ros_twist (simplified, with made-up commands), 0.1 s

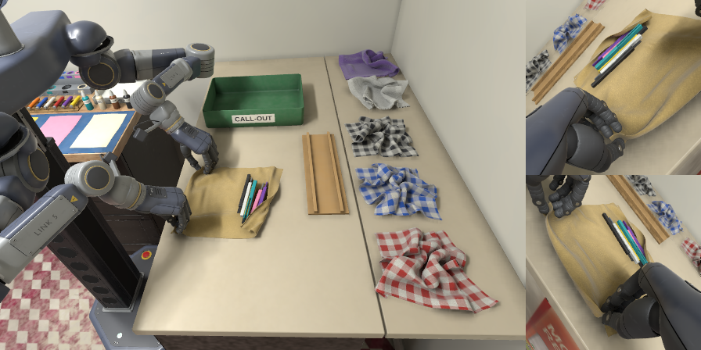R 332 -161 31, 0 0 -100, 91 42 0, 0, tips 15 41 125, 22 52 126, 5 49 125, -13 47 122, -28 49 109. L 358 34 19, 0 0 -100, -96 27 0, 7, tips 16 -39 122, 21 -62 124, 4 -62 124, -12 -60 122, -28 -62 109. Base. Camera 602 -637 641, -7 71 -70, 100 4 -7

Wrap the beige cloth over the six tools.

right_twist: {linear: {x: 0.000, y: 0.000, z: 0.000}, angular: {x: 0.00, y: 0.00, z: 0.00}}
right_gripper: {position: 0.000}
right_thumb: {thumb_x: 0.000, thumb_y: 0.000, thumb_z: 0.000}
right_index: {index_x: 0.000, index_y: 0.000, index_z: 0.000}
right_middle: {middle_x: 0.000, middle_y: 0.000, middle_z: 0.000}
right_ring: {ring_x: 0.000, ring_y: 0.000, ring_z: 0.000}
right_little: {little_x: 0.000, little_y: 0.000, little_z: 0.000}
left_twist: {linear: {x: 0.000, y: 0.000, z: 0.000}, angular: {x: 0.00, y: 0.00, z: 0.00}}
left_gripper: {position: 0.012}
left_thumb: {thumb_x: 0.000, thumb_y: 0.000, thumb_z: 0.000}
left_index: {index_x: 0.000, index_y: 0.000, index_z: 0.000}
left_middle: {middle_x: 0.000, middle_y: 0.000, middle_z: 0.000}
left_ring: {ring_x: 0.000, ring_y: 0.000, ring_z: 0.000}
left_little: {little_x: 0.000, little_y: 0.000, little_z: 0.000}
cmd_vel: {linear: {x: 0.000, y: 0.000}, angular: {z: 0.00}}
